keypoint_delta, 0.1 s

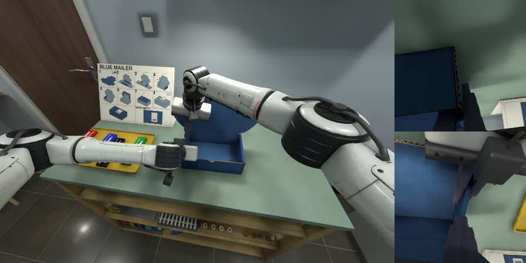R -42 409 439, -16 97 17, -98 -17 9, 0. L -51 471 412, 9 70 71, -99 0 12, 9. Base. Head 10 42. Camera 1319, 0 67 74, 100 0 0

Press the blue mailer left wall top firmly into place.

R499524502506501498497499499 L500512500504500499496500501 B500500500
